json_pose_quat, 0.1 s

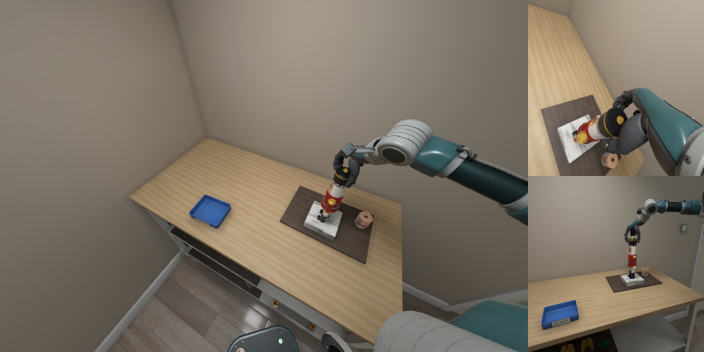R 460 -362 305, 0 1 -100, 99 -12 0, 65, tips 15 7 124, 24 86 125, 6 86 125, -10 40 66, -21 39 60. Base. Camera 130 -24 713, 68 -15 -72, -22 -97 0
{"arm": {"position": [0.460, -0.362, 0.305], "rotation": [0.005, -0.750, -0.662, -0.003], "gripper": 0.065, "thumb": [0.015, 0.007, 0.124], "index": [0.024, 0.086, 0.125], "middle": [0.006, 0.086, 0.125], "ring": [-0.010, 0.040, 0.066], "little": [-0.021, 0.039, 0.060]}, "base": [0.000, 0.000, 0.000]}

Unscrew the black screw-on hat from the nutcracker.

{"arm": {"position": [0.461, -0.362, 0.304], "rotation": [0.004, -0.873, -0.488, -0.004], "index": [0.024, 0.087, 0.125]}}
